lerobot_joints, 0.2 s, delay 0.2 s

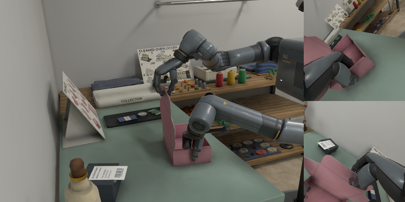R joints 78 20 -49 76 36 -91 60, 695 44 261, 7 -1 -100, 100 -2 7, 11, tips 17 32 123, 25 60 125, 6 58 125, -13 40 66. L joints 41 38 -25 85 80 -85 -61, 617 167 37, 10 2 -99, 2 100 2, 3, tips 17 -36 123, 24 -56 123, 6 -56 123, -14 -43 56. Torso joints 548. Base. Camera 865 1033 581, -11 -94 -33, -99 14 -5
{"right_j1.pos": 78.4, "right_j2.pos": 19.7, "right_j3.pos": -49.0, "right_j4.pos": 76.4, "right_j5.pos": 36.5, "right_j6.pos": -90.5, "right_j7.pos": 59.8, "right_grip.pos": 11, "right_thumb_x.pos": 17.0, "right_thumb_y.pos": 31.6, "right_thumb_z.pos": 123.3, "right_index_x.pos": 24.7, "right_index_y.pos": 60.2, "right_index_z.pos": 124.5, "right_middle_x.pos": 5.6, "right_middle_y.pos": 58.0, "right_middle_z.pos": 124.5, "right_ring_x.pos": -13.1, "right_ring_y.pos": 40.0, "right_ring_z.pos": 66.2, "left_j1.pos": 40.6, "left_j2.pos": 38.1, "left_j3.pos": -24.8, "left_j4.pos": 85.2, "left_j5.pos": 79.9, "left_j6.pos": -84.7, "left_j7.pos": -60.9, "left_grip.pos": 4, "left_thumb_x.pos": 16.9, "left_thumb_y.pos": -36.4, "left_thumb_z.pos": 122.9, "left_index_x.pos": 24.4, "left_index_y.pos": -56.3, "left_index_z.pos": 123.5, "left_middle_x.pos": 5.6, "left_middle_y.pos": -56.4, "left_middle_z.pos": 123.1, "left_ring_x.pos": -13.6, "left_ring_y.pos": -43.1, "left_ring_z.pos": 56.3, "t1.pos": 548.3, "forward.pos": 0.0, "left.pos": 0.0, "turn_left.pos": 0.0}

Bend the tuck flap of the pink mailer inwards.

{"right_j1.pos": 74.8, "right_j2.pos": 22.1, "right_j3.pos": -51.0, "right_j4.pos": 83.8, "right_j5.pos": 30.0, "right_j6.pos": -88.9, "right_j7.pos": 63.8, "right_grip.pos": 0, "right_thumb_x.pos": 17.0, "right_thumb_y.pos": 38.1, "right_thumb_z.pos": 123.4, "right_index_x.pos": 24.4, "right_index_y.pos": 52.5, "right_index_z.pos": 124.6, "right_middle_x.pos": 5.6, "right_middle_y.pos": 51.4, "right_middle_z.pos": 124.6, "right_ring_x.pos": -13.2, "right_ring_y.pos": 40.0, "right_ring_z.pos": 66.3, "left_j1.pos": 40.4, "left_j2.pos": 38.0, "left_j3.pos": -24.9, "left_j4.pos": 85.1, "left_j5.pos": 79.6, "left_j6.pos": -84.4, "left_j7.pos": -61.0, "left_grip.pos": 0, "left_thumb_x.pos": 21.5, "left_thumb_y.pos": -64.6, "left_thumb_z.pos": 109.8, "left_index_x.pos": 23.4, "left_index_y.pos": -42.5, "left_index_z.pos": 117.7, "left_middle_x.pos": 5.6, "left_middle_y.pos": -43.4, "left_middle_z.pos": 116.1, "left_ring_x.pos": -13.6, "left_ring_y.pos": -42.6, "left_ring_z.pos": 56.9, "t1.pos": 548.0, "forward.pos": -0.1, "left.pos": 0.0, "turn_left.pos": 0.0}
